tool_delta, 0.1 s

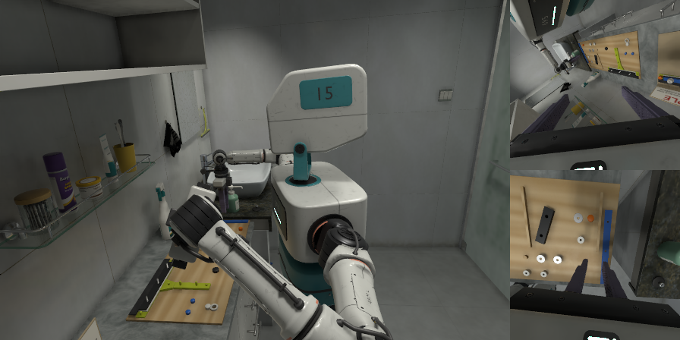R -191 660 1362, 0 100 0, 19 1 98, 35. L -171 339 619, -27 48 83, -31 77 -55, 128. Base. Camera 765, -2 33 94, 100 7 0

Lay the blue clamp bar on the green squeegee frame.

R494528513500500491500 L500501500 B500500500
